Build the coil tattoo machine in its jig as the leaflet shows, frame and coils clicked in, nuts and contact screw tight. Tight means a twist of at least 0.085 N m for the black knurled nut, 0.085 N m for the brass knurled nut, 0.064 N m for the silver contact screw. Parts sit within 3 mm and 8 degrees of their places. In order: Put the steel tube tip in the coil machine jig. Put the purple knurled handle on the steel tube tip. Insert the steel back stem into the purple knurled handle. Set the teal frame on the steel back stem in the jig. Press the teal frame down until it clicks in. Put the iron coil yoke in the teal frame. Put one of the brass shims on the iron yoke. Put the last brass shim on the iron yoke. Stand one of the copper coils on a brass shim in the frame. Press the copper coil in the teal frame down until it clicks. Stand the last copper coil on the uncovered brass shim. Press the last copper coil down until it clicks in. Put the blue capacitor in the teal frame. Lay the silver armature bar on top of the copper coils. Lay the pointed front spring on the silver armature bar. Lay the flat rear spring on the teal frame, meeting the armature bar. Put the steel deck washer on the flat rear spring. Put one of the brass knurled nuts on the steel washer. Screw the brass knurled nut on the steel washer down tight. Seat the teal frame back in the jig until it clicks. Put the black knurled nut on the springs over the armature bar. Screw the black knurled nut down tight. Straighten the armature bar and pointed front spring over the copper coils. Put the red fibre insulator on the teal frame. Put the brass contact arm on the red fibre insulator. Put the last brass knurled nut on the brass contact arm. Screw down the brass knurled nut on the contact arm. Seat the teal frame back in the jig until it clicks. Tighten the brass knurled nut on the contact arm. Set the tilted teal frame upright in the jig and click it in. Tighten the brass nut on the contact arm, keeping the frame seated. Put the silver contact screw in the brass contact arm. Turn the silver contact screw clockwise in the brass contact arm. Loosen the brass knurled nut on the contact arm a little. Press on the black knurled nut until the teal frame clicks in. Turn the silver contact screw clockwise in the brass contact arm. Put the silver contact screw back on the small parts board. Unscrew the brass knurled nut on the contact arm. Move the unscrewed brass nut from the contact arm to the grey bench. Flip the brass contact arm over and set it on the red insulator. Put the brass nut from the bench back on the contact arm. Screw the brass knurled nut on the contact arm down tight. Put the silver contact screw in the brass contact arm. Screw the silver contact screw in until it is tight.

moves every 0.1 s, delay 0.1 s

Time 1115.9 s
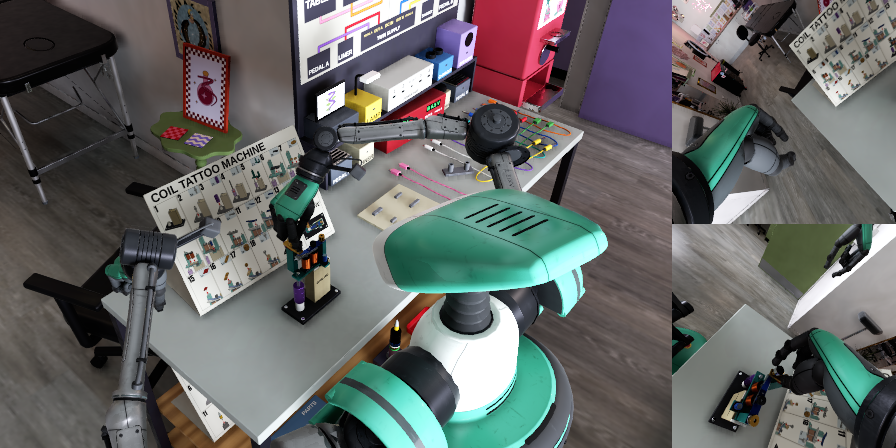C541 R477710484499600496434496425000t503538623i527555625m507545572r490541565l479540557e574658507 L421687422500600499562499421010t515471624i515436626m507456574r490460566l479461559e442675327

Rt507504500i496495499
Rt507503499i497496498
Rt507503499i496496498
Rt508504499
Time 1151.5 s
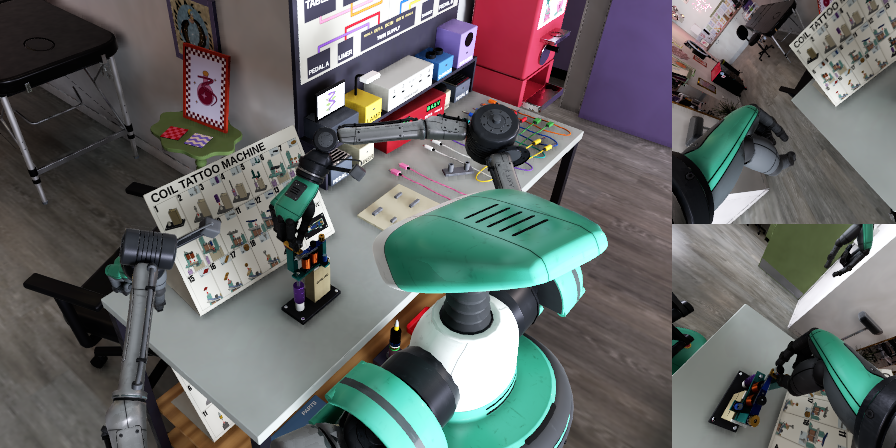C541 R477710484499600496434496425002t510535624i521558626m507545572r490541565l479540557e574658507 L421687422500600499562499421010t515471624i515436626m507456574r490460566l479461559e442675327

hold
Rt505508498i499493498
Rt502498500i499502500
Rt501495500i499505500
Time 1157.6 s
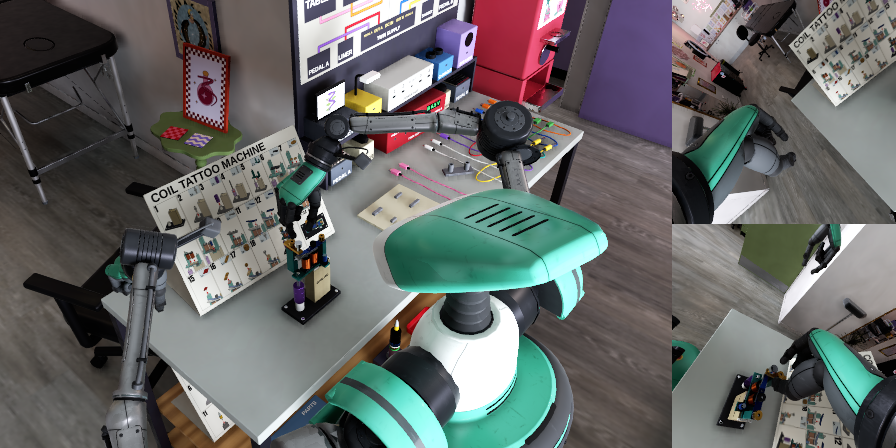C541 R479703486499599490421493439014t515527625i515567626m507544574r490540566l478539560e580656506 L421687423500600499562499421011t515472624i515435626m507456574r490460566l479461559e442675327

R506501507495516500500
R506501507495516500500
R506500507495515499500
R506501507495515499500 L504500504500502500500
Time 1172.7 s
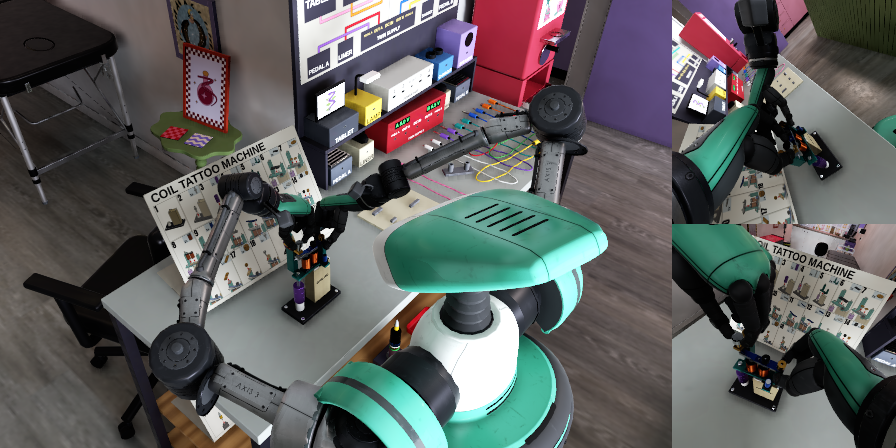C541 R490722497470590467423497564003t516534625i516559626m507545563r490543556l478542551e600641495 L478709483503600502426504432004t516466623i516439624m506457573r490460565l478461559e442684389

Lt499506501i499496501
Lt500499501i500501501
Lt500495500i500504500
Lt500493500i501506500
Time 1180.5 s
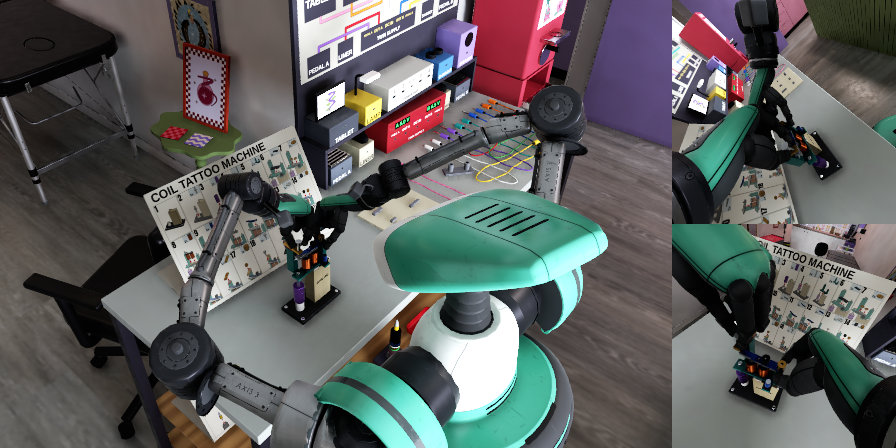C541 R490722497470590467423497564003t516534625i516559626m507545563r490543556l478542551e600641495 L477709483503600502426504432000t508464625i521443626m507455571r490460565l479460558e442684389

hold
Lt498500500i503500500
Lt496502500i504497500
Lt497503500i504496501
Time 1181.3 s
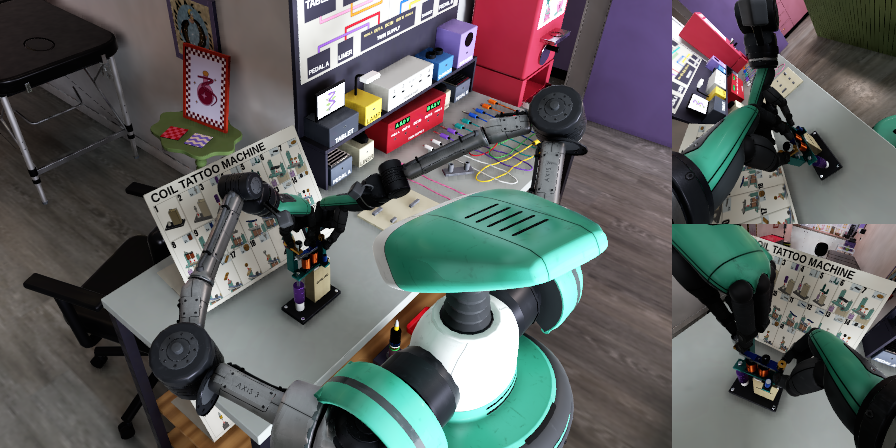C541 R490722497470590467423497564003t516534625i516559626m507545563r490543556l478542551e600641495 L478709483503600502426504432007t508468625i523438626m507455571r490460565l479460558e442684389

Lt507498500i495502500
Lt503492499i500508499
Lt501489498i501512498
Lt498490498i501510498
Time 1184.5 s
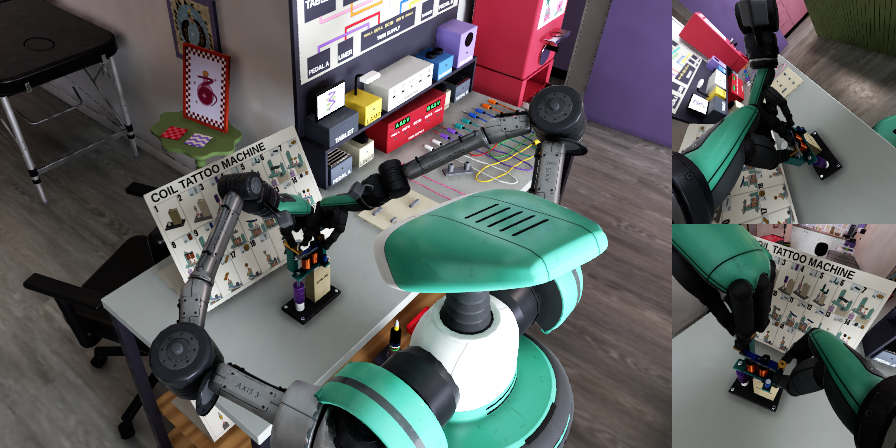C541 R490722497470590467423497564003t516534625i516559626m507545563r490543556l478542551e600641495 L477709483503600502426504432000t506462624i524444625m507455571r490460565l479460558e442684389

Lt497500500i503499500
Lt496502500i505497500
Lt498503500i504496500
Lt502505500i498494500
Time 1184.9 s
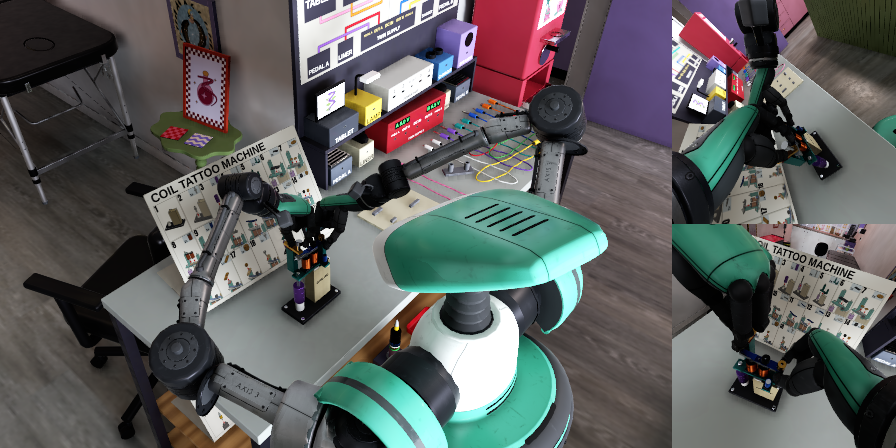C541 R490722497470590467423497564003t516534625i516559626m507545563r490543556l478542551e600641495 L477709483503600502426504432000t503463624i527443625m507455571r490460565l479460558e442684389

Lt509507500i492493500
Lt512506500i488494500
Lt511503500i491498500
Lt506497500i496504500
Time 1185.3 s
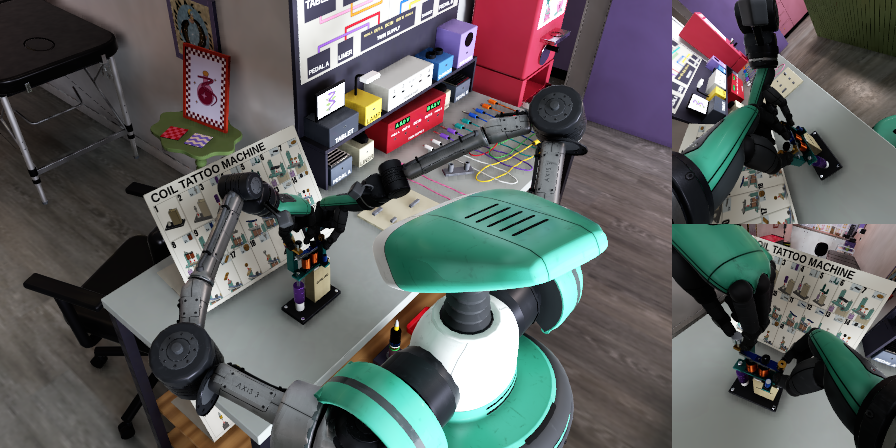C541 R490722497470590467423497564003t516534625i516559626m507545563r490543556l478542551e600641495 L478709483503600502426504432009t513470625i518436625m507455571r490460565l479460558e442684389

Lt502491499i500509499
Lt500489498i501512498
Lt498491498
Lt498491498
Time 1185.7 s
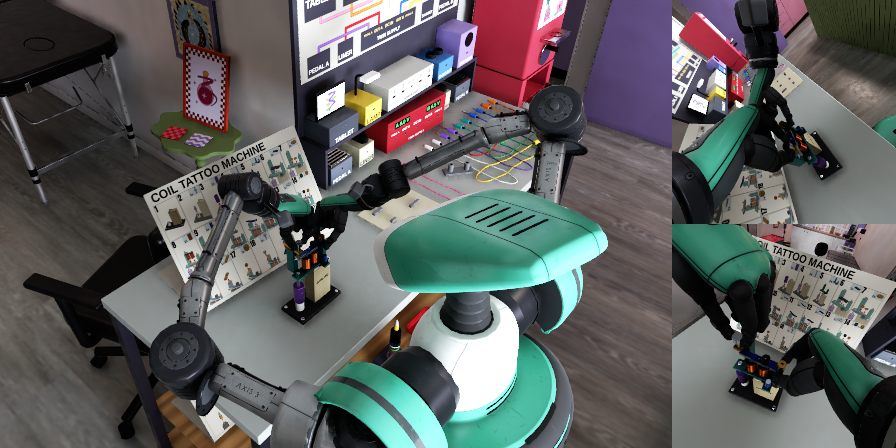C541 R490722497470590467423497564003t516534625i516559626m507545563r490543556l478542551e600641495 L478709483503600502426504432004t516466625i516440626m507455571r490460565l479460558e442684389

Lt498491498i503509498
Lt498490497
Lt497490497i504510497
Lt498489498i504510497
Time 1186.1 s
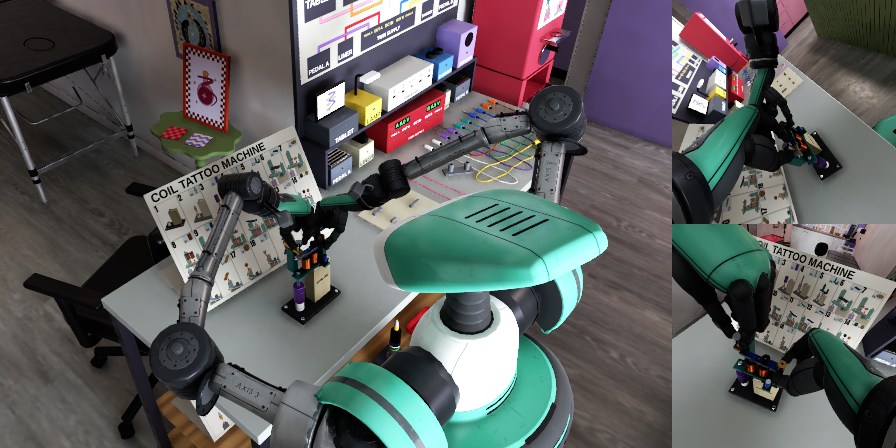C541 R490722497470590467423497564003t516534625i516559626m507545563r490543556l478542551e600641495 L478709483503600502426504432003t512466625i518441626m507455571r490460565l479460558e442684389

Lt499489498i503511497
Lt501489498i502510497
Li500509497
Lt498499500i503500500
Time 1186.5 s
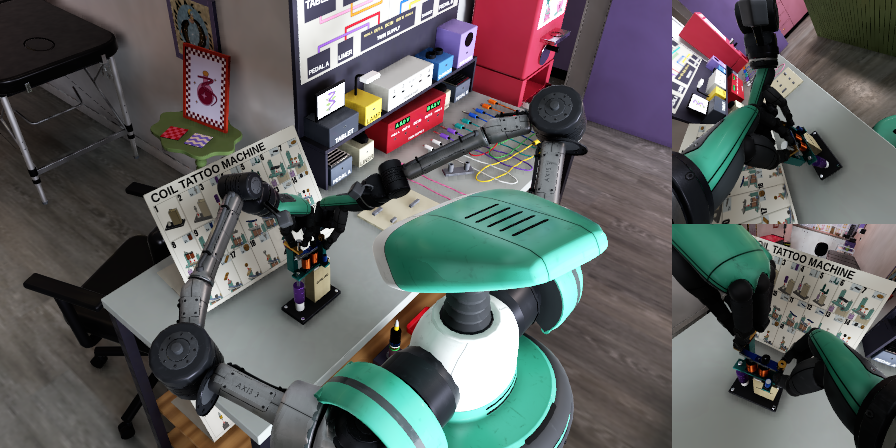C541 R490722497470590467423497564003t516534625i516559626m507545563r490543556l478542551e600641495 L477709483503600502426504432000t506462624i524445626m507455571r490460565l479460558e442684389

Lt495502500i504497500
Li504496500
Lt500504500i500495500
Lt506506500i494494500
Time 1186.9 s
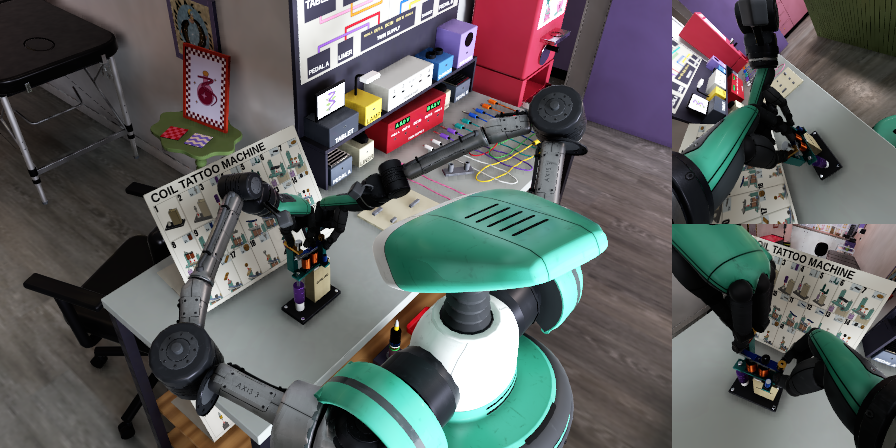C541 R490722497470590467423497564003t516534625i516559626m507545563r490543556l478542551e600641495 L477709483503600502426504432000t502464624i528442625m507455571r490460565l479460558e442684389

Lt512507500i489494500
Lt512505500i489496500
Lt508499500i494501500
Lt504493499i499507499
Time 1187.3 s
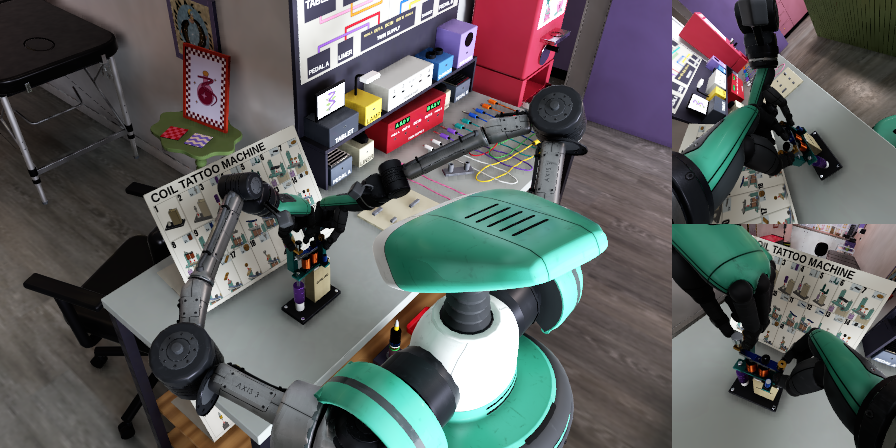C541 R490722497470590467423497564003t516534625i516559626m507545563r490543556l478542551e600641495 L478709483503600502426504432010t515471624i516436626m507455571r490460565l479460558e442684389

Lt501489498i501511498
Lt498490498i501511498
hold
Lt498491498i502509498
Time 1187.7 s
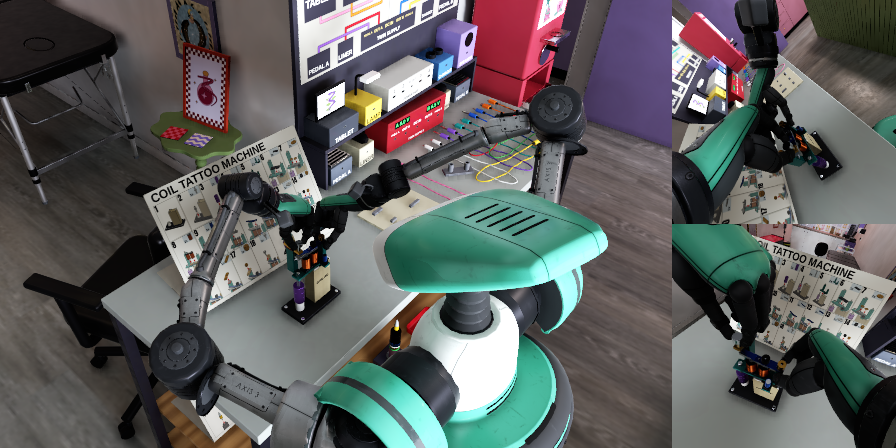C541 R490722497470590467423497564003t516534625i516559626m507545563r490543556l478542551e600641495 L478709483503600502426504432004t515466624i516440626m507455571r490460565l479460558e442684389

Lt498491498i503509497
Lt498490498i504510497
Lt498489498i504510497
Lt499488498i504510497
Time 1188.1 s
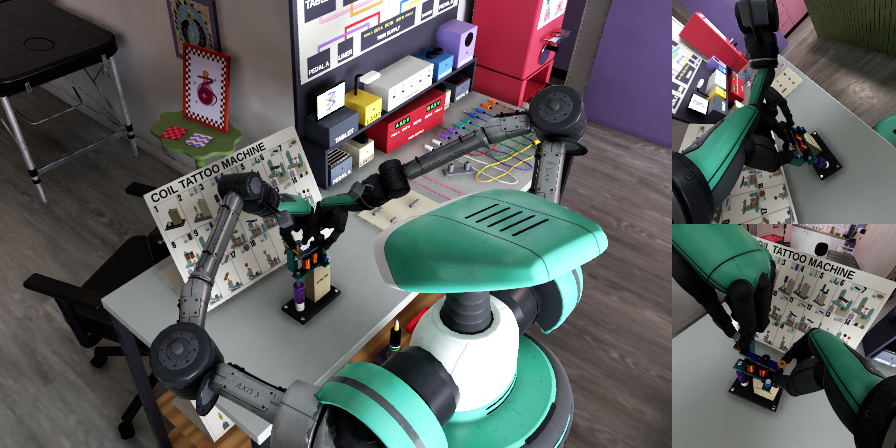C541 R490722497470590467423497564003t516534625i516559626m507545563r490543556l478542551e600641495 L478709483503600502426504432003t511466625i519441626m507455571r490460565l479460558e442684389

Lt500488498
Li501510497
Lt498499500i502501500
Lt497501500i504499500
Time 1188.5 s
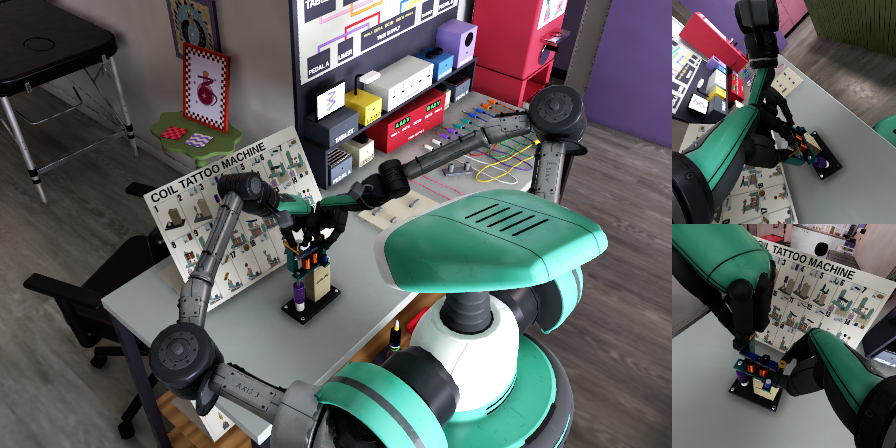C541 R490722497470590467423497564003t516534625i516559626m507545563r490543556l478542551e600641495 L477709483503600502426504432000t505462625i525445625m507455571r490460565l479460558e442684389

Lt496502500i504497500
Lt498503500i502496500
Lt504506500i497494500
Lt510507500i491493500
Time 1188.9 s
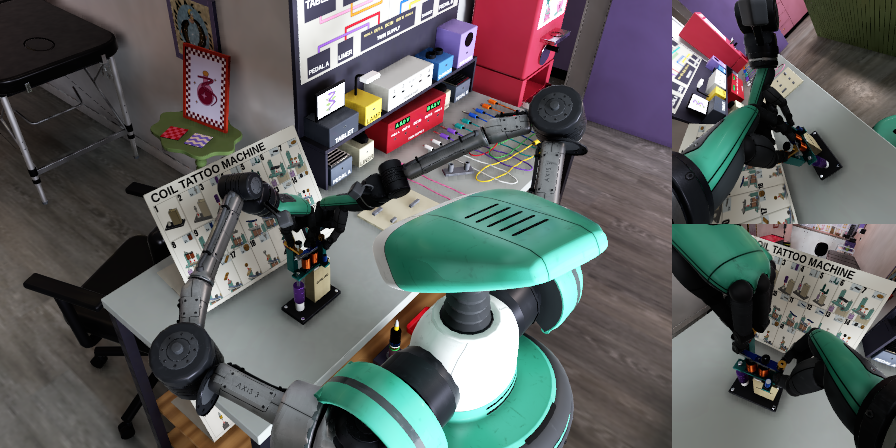C541 R490722497470590467423497564003t516534625i516559626m507545563r490543556l478542551e600641495 L478709483503600502426504432003t503466625i527440625m507455571r490460565l479460558e442684389

Lt513505500i488495500
Lt509501500i491499500
Lt505496499i496505499
Lt502490499i501510499
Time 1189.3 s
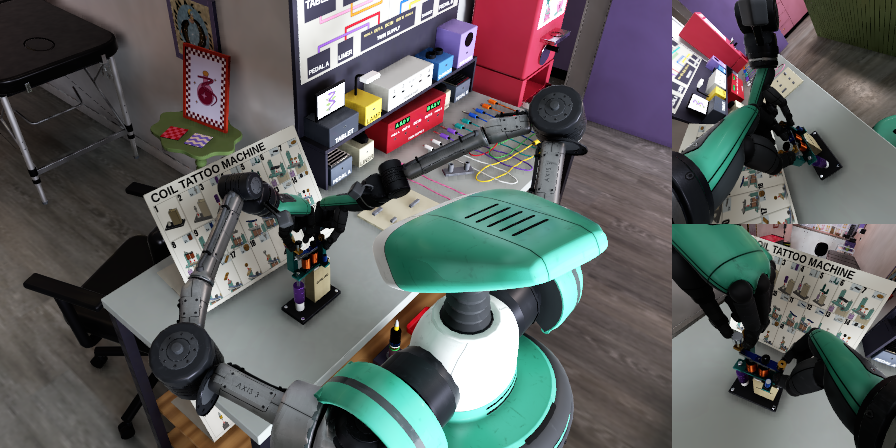C541 R490722497470590467423497564003t516534625i516559626m507545563r490543556l478542551e600641495 L478709483503600502426504432009t515470625i515436625m507455571r490460565l479460558e442684389

Lt501489498i502511498
Lt498491498
Li501509498
Lt497491498i502509498
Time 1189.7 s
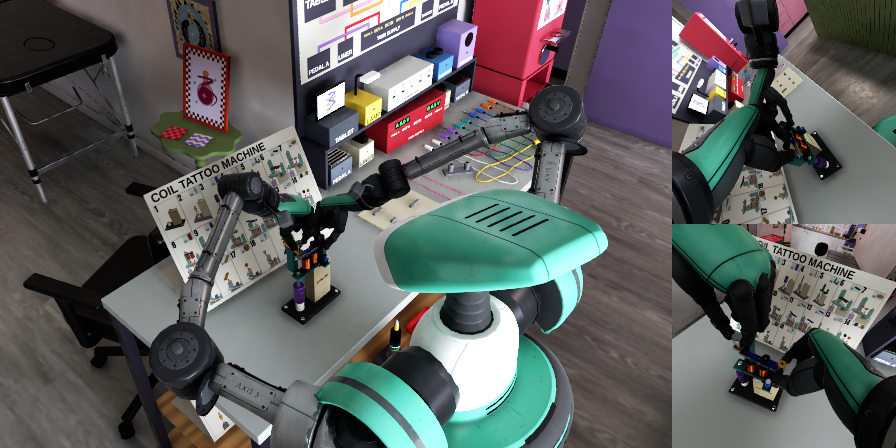C541 R490722497470590467423497564003t516534625i516559626m507545563r490543556l478542551e600641495 L477709483503600502426504432004t515466625i516440626m507455571r490460565l479460558e442684389

Li503510497
Lt498490498i504510497
Lt498489498i504510497
Lt499488498i503510497
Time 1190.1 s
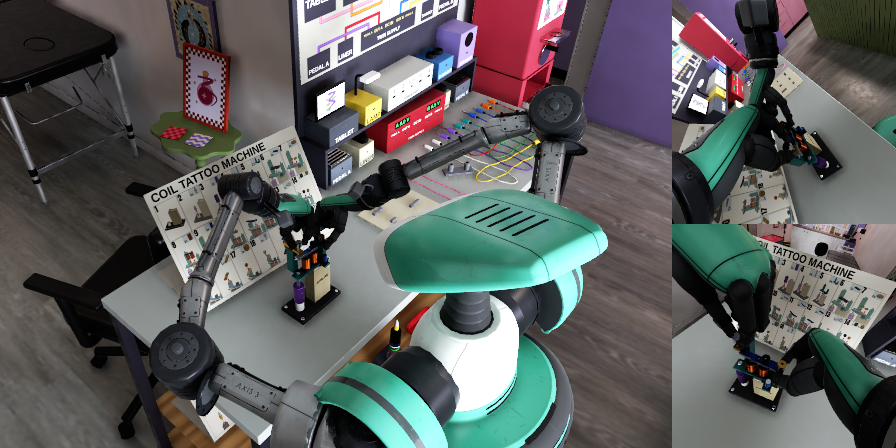C541 R490722497470590467423497564003t516534625i516559626m507545563r490543556l478542551e600641495 L478709483503600502426504432003t510466625i520441626m507455571r490460565l479460558e442684389

Lt500488498i501510497
L500501500i500510497
Lt498500500i503500500
Lt496502500i505497500
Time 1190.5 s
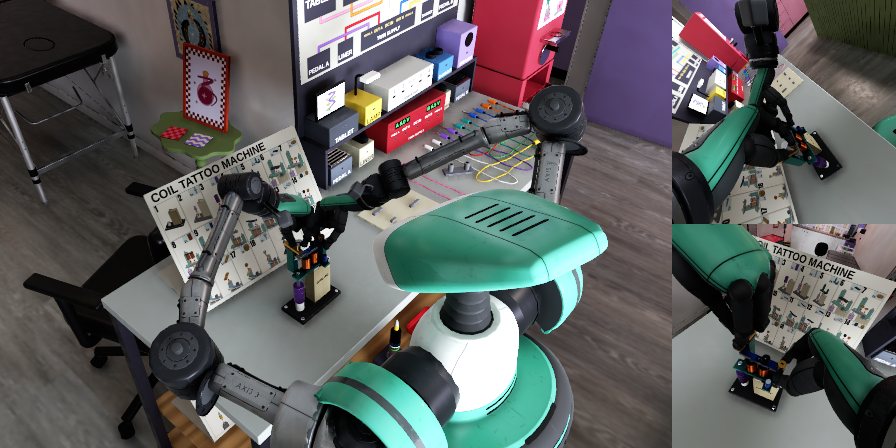C541 R490722497470590467423497564003t516534625i516559626m507545563r490543556l478542551e600641495 L477709483503600502426504432000t505462625i524446625m507455571r490460565l479460558e442684389

Lt497503500i504496500
Lt501505500i499494500
Lt508507500i493493500
Lt512506500i488494500
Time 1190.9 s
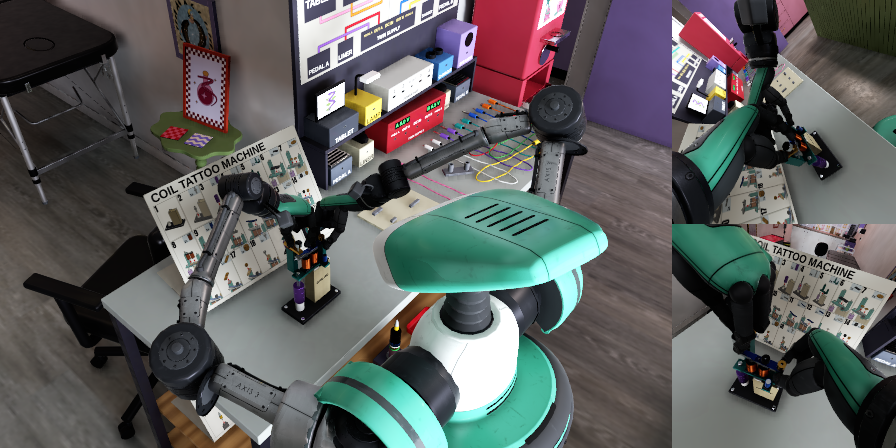C541 R490722497470590467423497564003t516534625i516559626m507545563r490543556l478542551e600641495 L478710483503600502426504432003t504466625i526440625m507455571r490460565l479460558e442684389

Lt511503500i490498501
Lt507498499i495503500
Lt503492499i500508499
Lt501489498i501511498
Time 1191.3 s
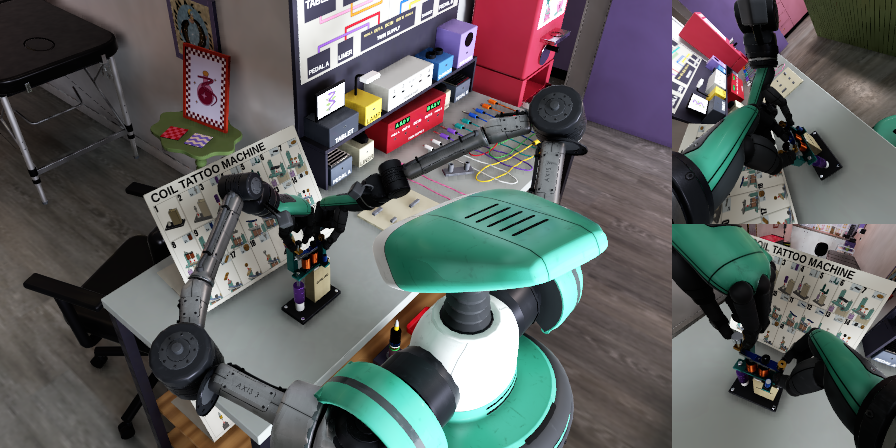C541 R490722497470590467423497564003t516534625i516559626m507545563r490543556l478542551e600641495 L478710483503600502426504432007t516469624i516438626m507455571r490460565l479460558e442684389

Lt498490498i501510498
hold
Lt497491498i502509497
Li503510497
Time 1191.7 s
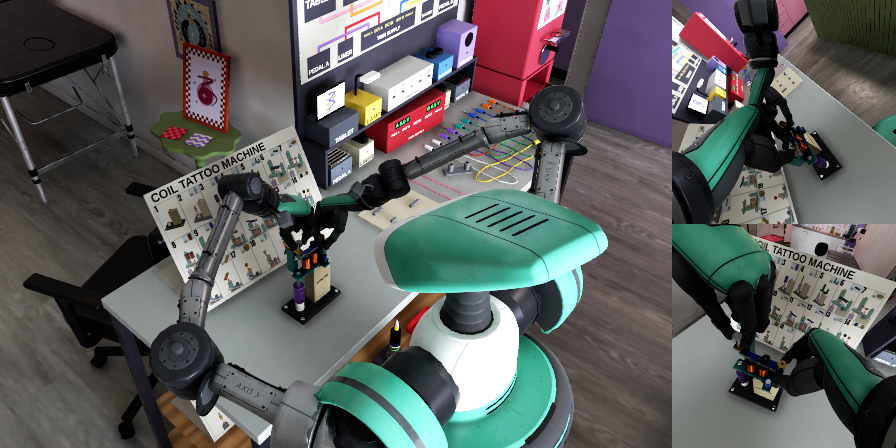C541 R490722497470590467423497564003t516534625i516559626m507545563r490543556l478542551e600641495 L478710483503600502426504432004t514466625i515440626m507455571r490460565l479460558e442684389

Lt498490498i504510497
Lt498489498i504510497
Lt499488498i504510497
Lt500488498i502510497
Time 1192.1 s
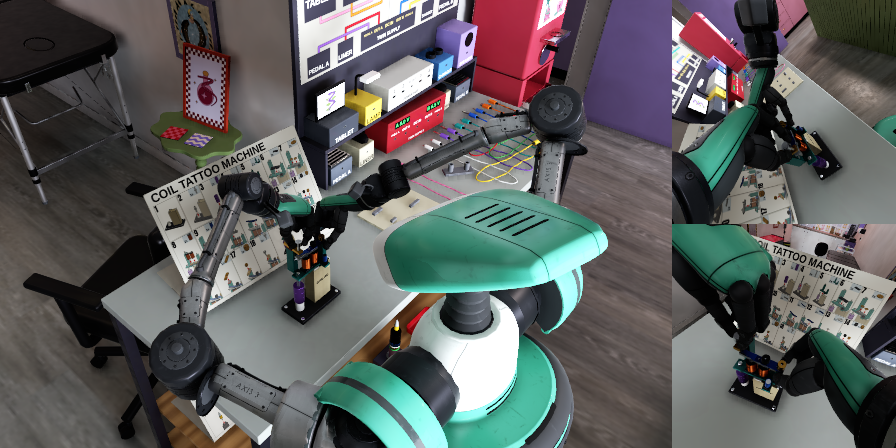C541 R490722497470590467423497564003t516534625i516559626m507545563r490543556l478542551e600641495 L477709483503600502426504432001t509465625i521442626m507455571r490460565l479460558e442684389

Li501510497
Lt498498500i502501500
Lt496501500i504498500
Lt496502500i504496500
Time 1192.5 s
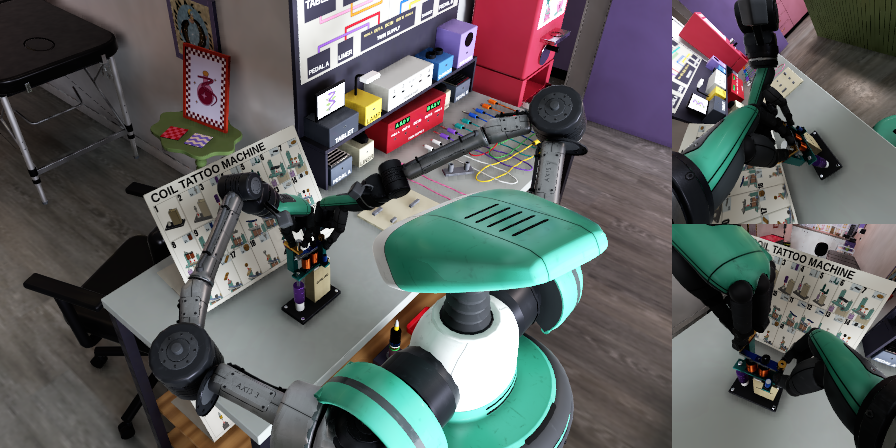C541 R490722497470590467423497564003t516534625i516559626m507545563r490543556l478542551e600641495 L477709483503600502426504432000t505462625i525445625m507455571r490460565l479460558e442684389

Lt499504500i501495500
Lt505506500i495494500
Lt511507500i490494501
Lt513505500i489496501
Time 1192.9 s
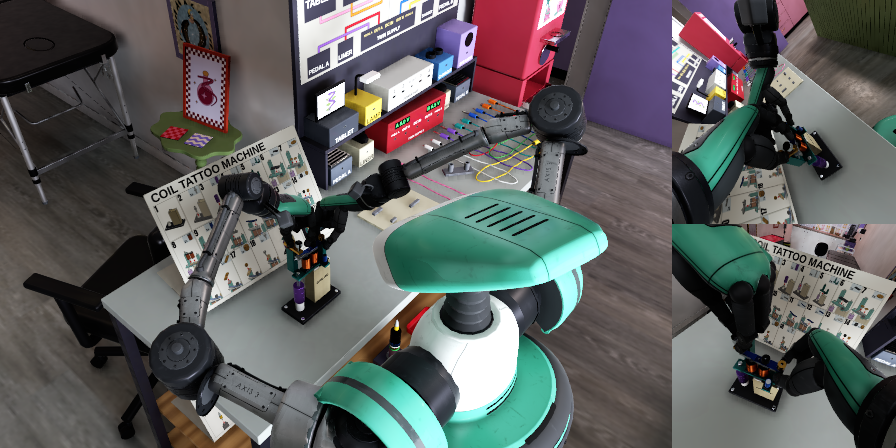C541 R490722497470590467423497564003t516534625i516559626m507545563r490543556l478542551e600641495 L478710483503600502426504432005t505467625i524439625m507455571r490460565l479460558e442684389

Lt509500500i493500500
Lt504494499i498506499
Lt501490498i501511498
Lt500489498i501511498
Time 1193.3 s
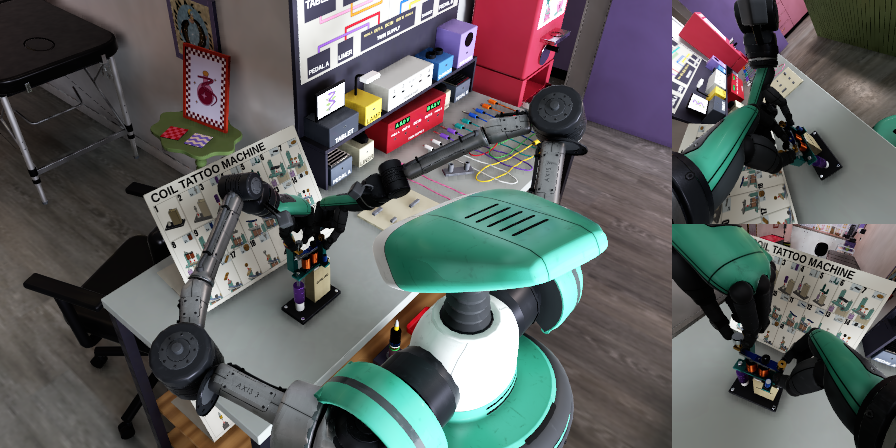C541 R490722497470590467423497564003t516534625i516559626m507545563r490543556l478542551e600641495 L478710483503600502426504432005t516467625i516439626m507455571r490460565l479460558e442684389

Lt498491498
Li502509497
Lt497491498i503509497
Lt498490498i504510497
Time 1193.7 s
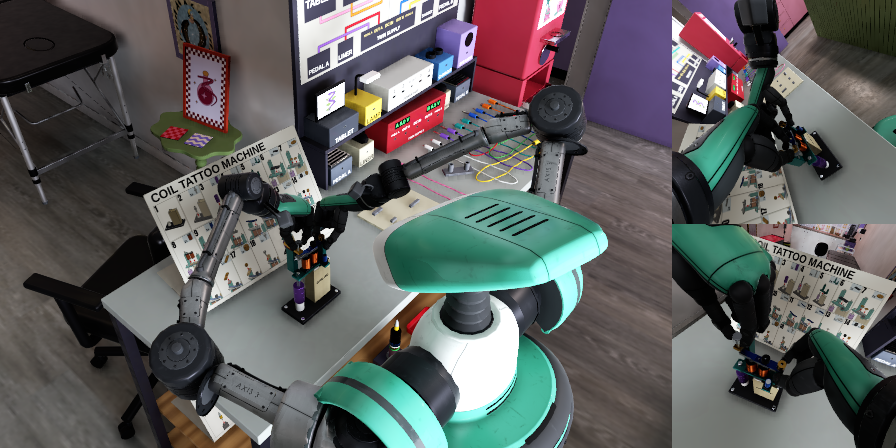C541 R490722497470590467423497564003t516534625i516559626m507545563r490543556l478542551e600641495 L478710483503600502426504432004t514466625i516440626m507455571r490460565l479460558e442684389

Lt498489497i504510497
Lt498488497i503510497
Lt499488498i502510497
Li501510498
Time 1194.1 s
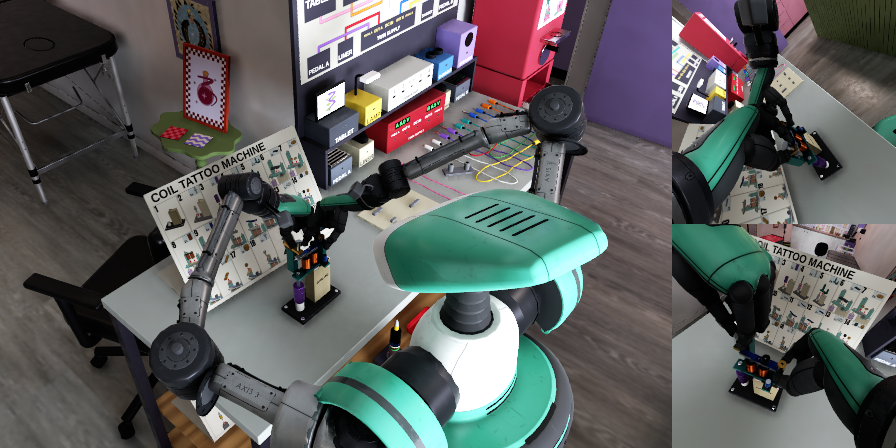C541 R490722497470590467423497564003t516534625i516559626m507545563r490543556l478542551e600641495 L477710483503600502426504432000t507464624i522443626m507455571r490460565l479460558e442684389

Lt503490499
Lt498500500i504499500
Lt495502500i505497500
Lt497503500i504496500
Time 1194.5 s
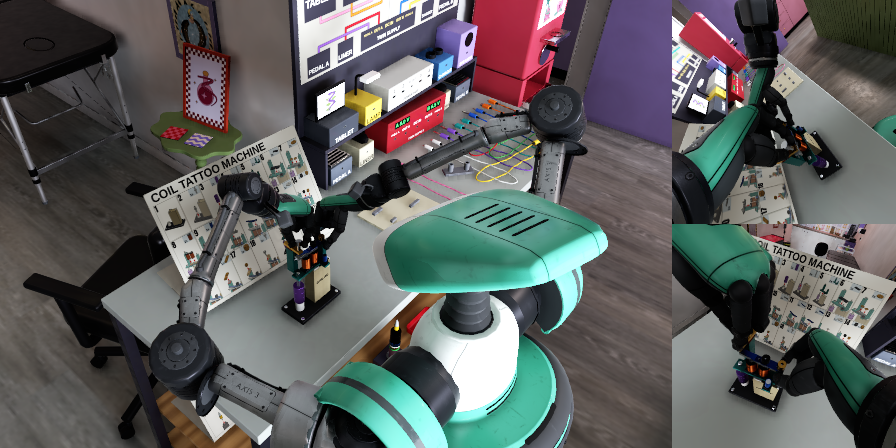C541 R490722497470590467423497564003t516534625i516559626m507545563r490543556l478542551e600641495 L477709483503600502426504432000t504463625i525445626m507455571r490460565l479460558e442684389

Lt502505500i498494500
Lt509507500i492493500
Lt513506500i488494500
Lt511502500i491498500
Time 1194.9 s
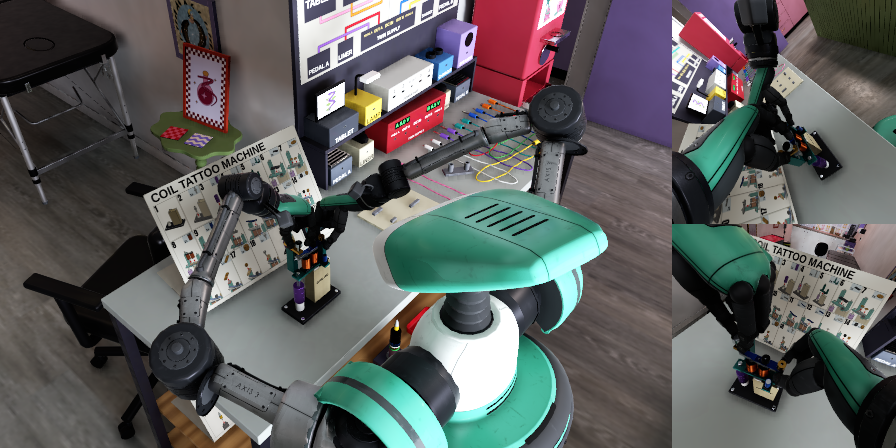C541 R490722497470590467423497564003t516534625i516559626m507545563r490543556l478542551e600641495 L477710483503600502426504432007t508468625i522437626m507455571r490460565l479460558e442684389

Lt506497499i496504499
Lt502491498i500509498
Lt500489498i501512498
Lt498491498
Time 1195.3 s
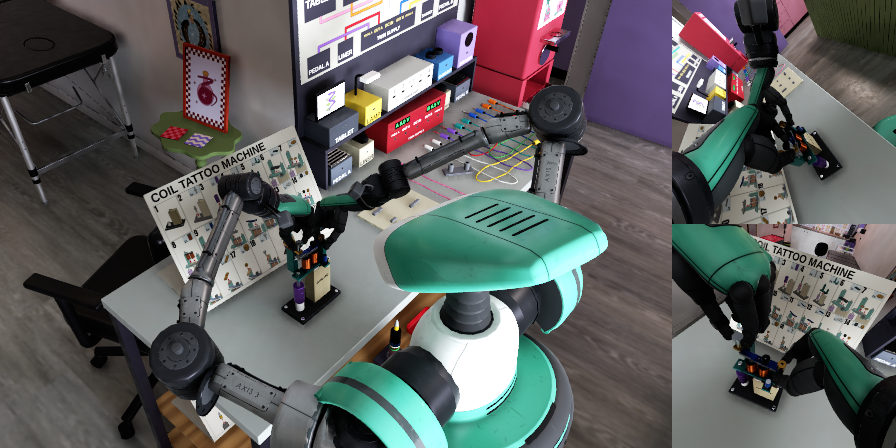C541 R490722497470590467423497564003t516534625i516559626m507545563r490543556l478542551e600641495 L478710483503600502426504432004t516466624i516440626m507455571r490460565l479460558e442684389

hold
Lt498491498i503509497
Lt498490498
Lt497489498i504510497
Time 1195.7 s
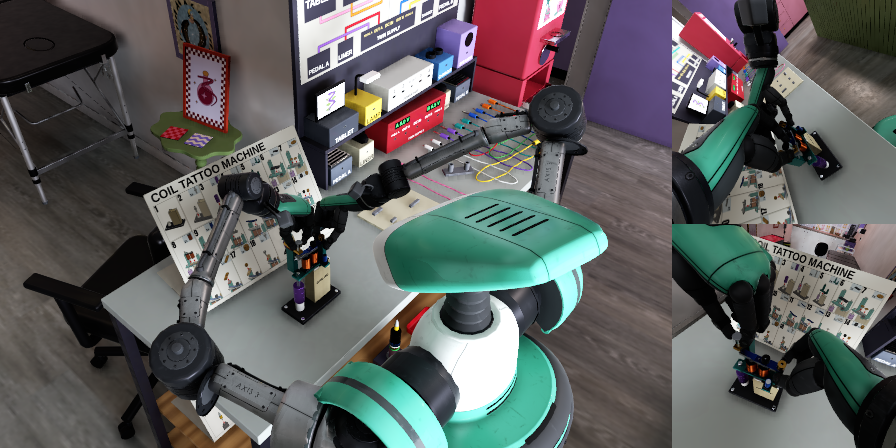C541 R490722497470590467423497564003t516534625i516559626m507545563r490543556l478542551e600641495 L478710483503600502426504432004t513467625i517441626m507455571r490460565l479460558e442684389

Li504510498
Lt499488498
Li502510497
Lt501489499i500510497
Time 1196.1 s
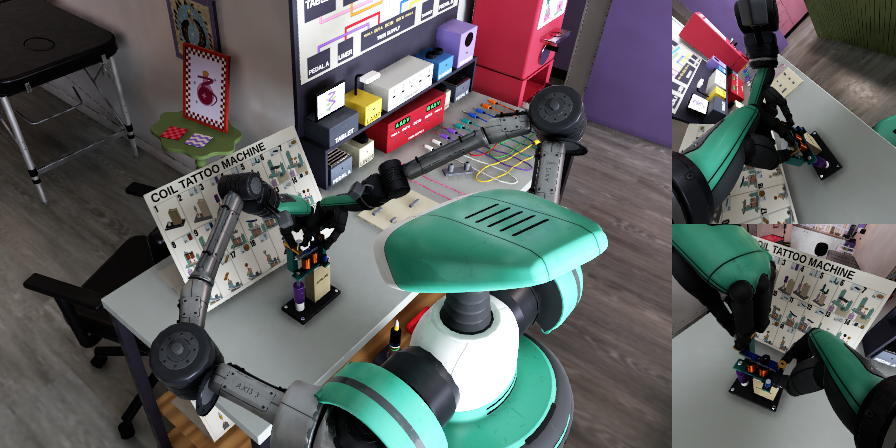C541 R490722497470590467423497564003t516534625i516559626m507545563r490543556l478542551e600641495 L477709483503600502426504432000t507463625i523444626m507455571r490460565l479460558e442684389

Lt498499500i503501500
Lt496501500i504497500
Lt497503500i504496500
Lt500504500i500495500
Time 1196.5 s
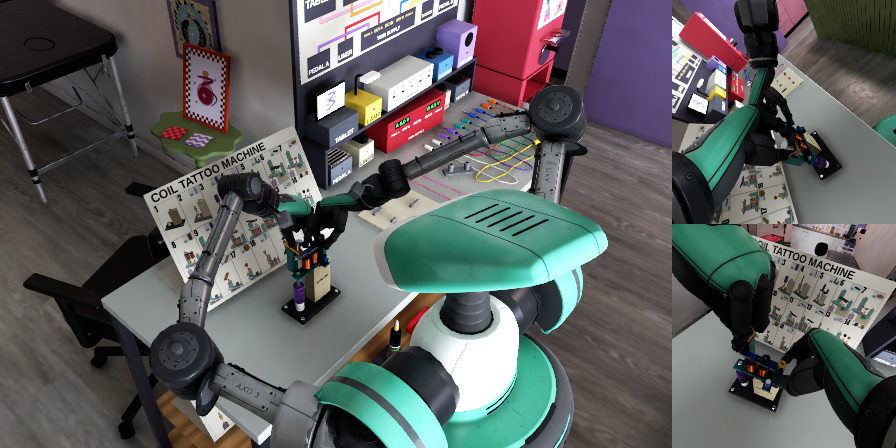C541 R490722497470590467423497564003t516534625i516559626m507545563r490543556l478542551e600641495 L477710483503600502426504432000t503463625i527444626m507455571r490460565l479460558e442684389

Lt506507500i494494500
Lt511507500i489494500
Lt512505500i489496500
Lt508499499i494501500
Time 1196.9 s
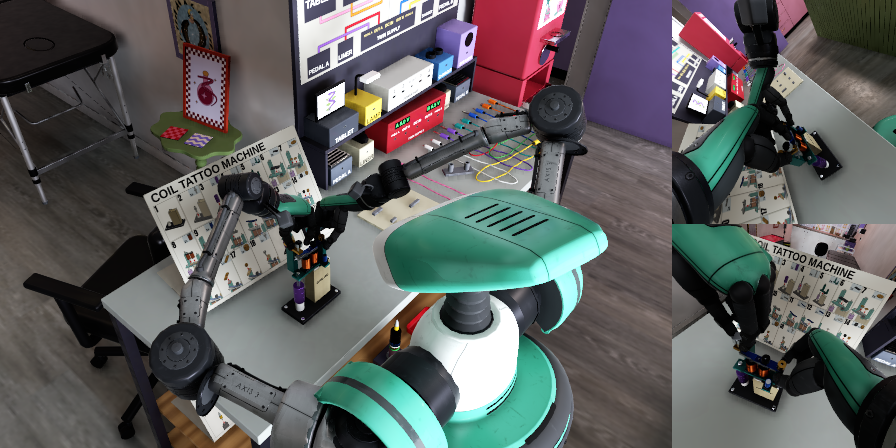C541 R490722497470590467423497564003t516534625i516559626m507545563r490543556l478542551e600641495 L477710483503600502426504432009t511470625i519437626m507455571r490460565l479460558e442684389

Lt504493499i499507499
Lt501489498i501511498
Lt498490498i501510498
Li501509498
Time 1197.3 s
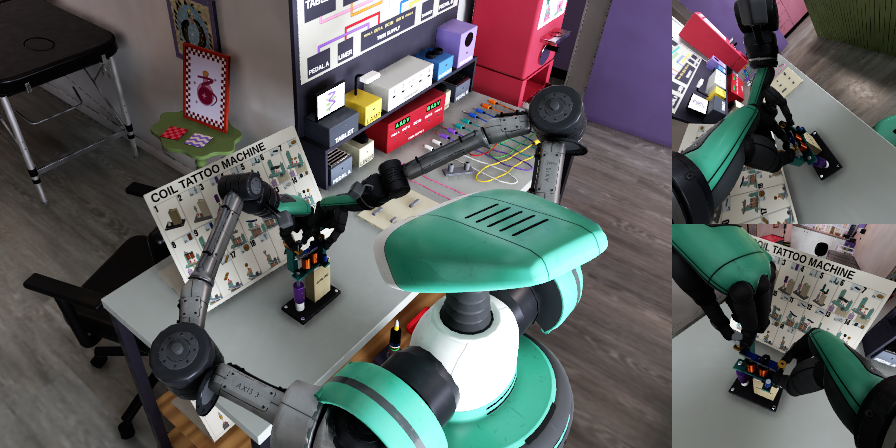C541 R490722497470590467423497564003t516534625i516559626m507545563r490543556l478542551e600641495 L477710483503600502426504432004t516466625i515440626m507455571r490460565l479460558e442684389

Lt498491498
Lt498491498i503509497
Lt498490498i504510497
Lt498489498i504510497
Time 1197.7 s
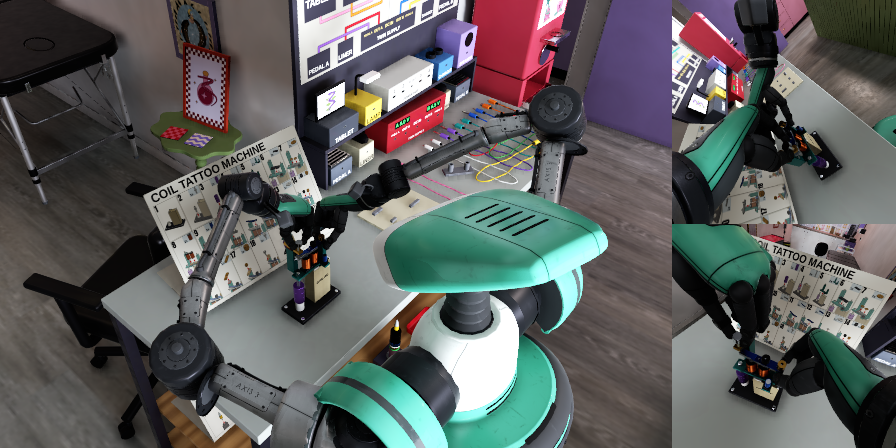C541 R490722497470590467423497564003t516534625i516559626m507545563r490543556l478542551e600641495 L478710483503600502426504432004t512466625i517441626m507455571r490460565l479460558e442684389

Li503510497
Lt500489498i502510497
Lt501489498
Lt498498500i502501500
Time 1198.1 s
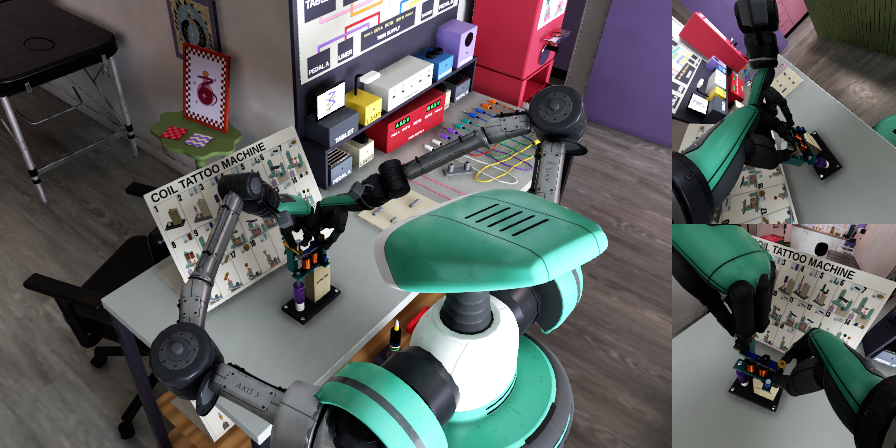C541 R490722497470590467423497564003t516534625i516559626m507545563r490543556l478542551e600641495 L477709483503600502426504432000t507463625i522443626m507455571r490460565l479460558e442684389

Lt498501500i504498500
Lt497503500i505497500
Lt499503500i502496500
Lt504505500i497495500
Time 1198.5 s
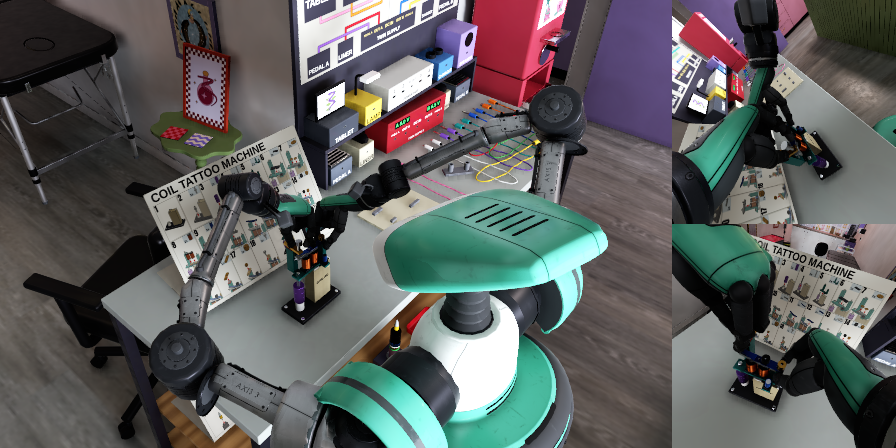C541 R490722497470590467423497564003t516534625i516559626m507545563r490543556l478542551e600641495 L477710483503600502426504432002t504465625i527442626m507455571r490460565l479460558e442684389

Lt509505500i491495500
Lt511505500i489496500
Lt508501500i492499500
Lt504496499i497505499
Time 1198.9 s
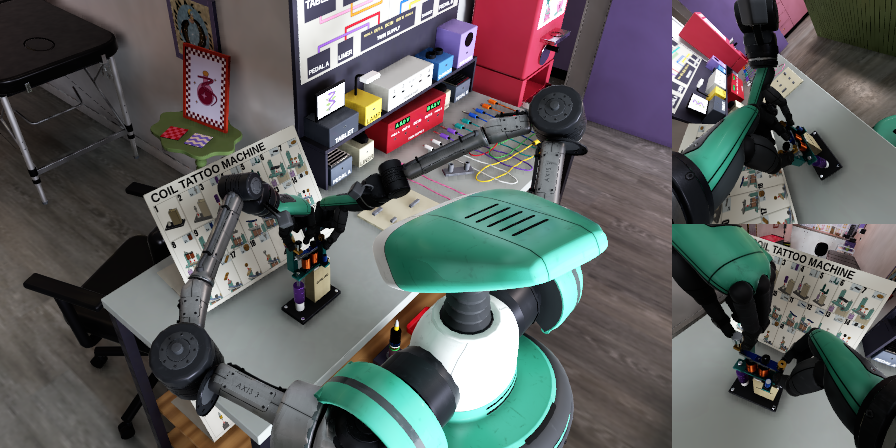C541 R490722497470590467423497564003t516534625i516559626m507545563r490543556l478542551e600641495 L477710483503600502426504432010t515470625i516436626m507455571r490460565l479460558e442684389

Lt502490498i501510498
Lt501489498i502511498
Lt499491498
Li501509498
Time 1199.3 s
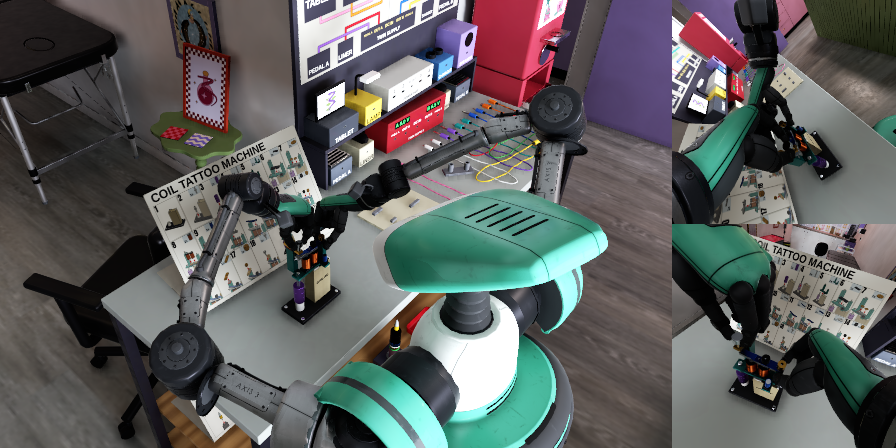C541 R490722497470590467423497564003t516534625i516559626m507545563r490543556l478542551e600641495 L477710483503600502426504432004t516466625i516440626m507455571r490460565l479460558e442684389

Lt498492498
Lt499491498
Li502509498
Lt500491498
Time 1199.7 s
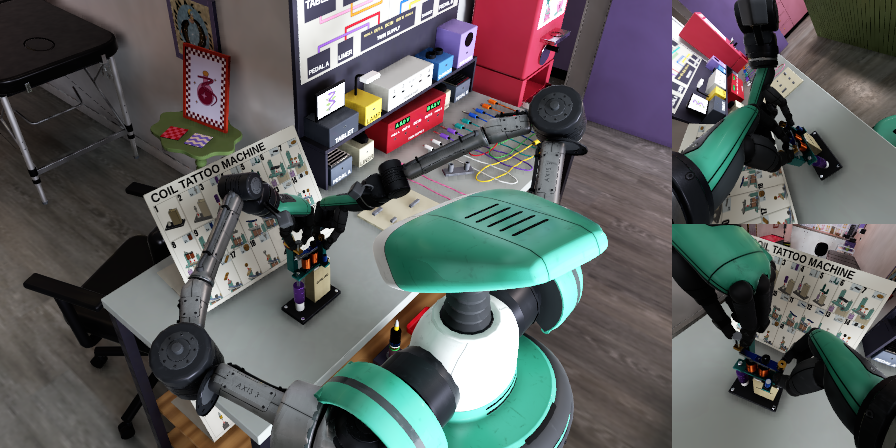C541 R490722497470590467423497564003t516534625i516559626m507545563r490543556l478542551e600641495 L478710483503600502426504432004t513466625i516441626m507455571r490460565l479460558e442684389

hold
Li502509497
hold
Lt500501500i501498500
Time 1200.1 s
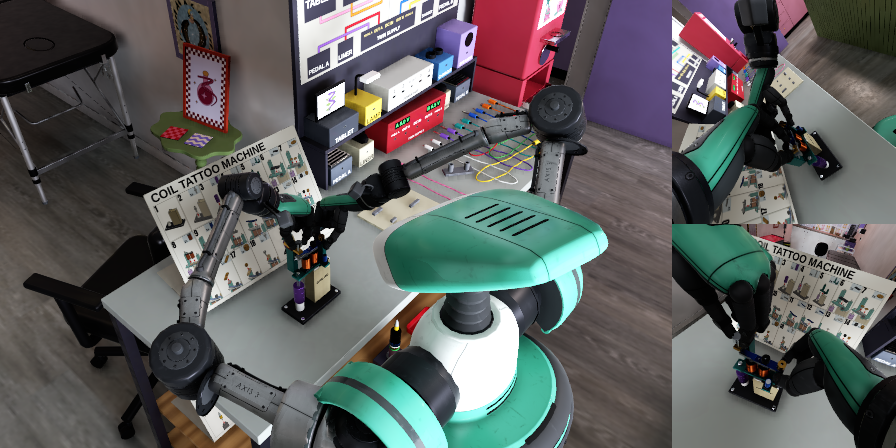C541 R490722497470590467423497564003t516534625i516559626m507545563r490543556l478542551e600641495 L478709483503600502426504432003t512466625i517441626m507455571r490460565l479460558e442684389

Lt500504500i501495500
hold
Lt501503500i499497500
Rt503522491i504477490 Lt503502500i498498500
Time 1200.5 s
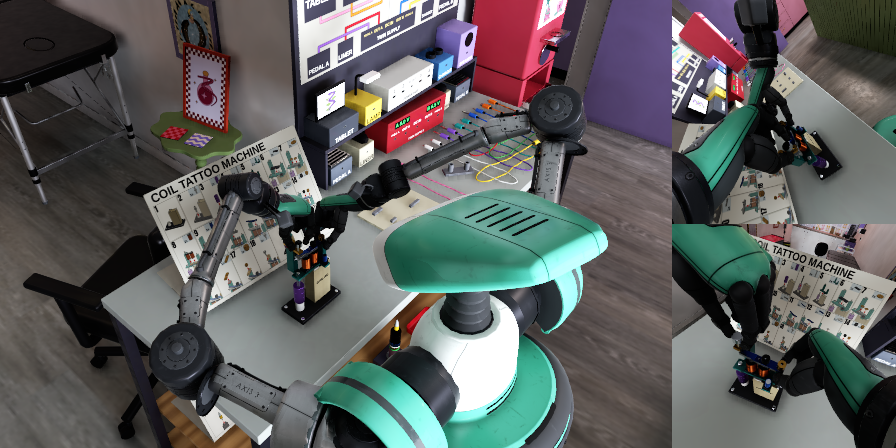C541 R490722497470590467423497564003t516534625i516559626m507545563r490543556l478542551e600641495 L477710483503600502426504432009t512470625i519437626m507455571r490460565l479460558e442684389

Lt504501500i497499500
Lt504499500i498501500
Lt502496499i499504499
Lt501491498i501508498
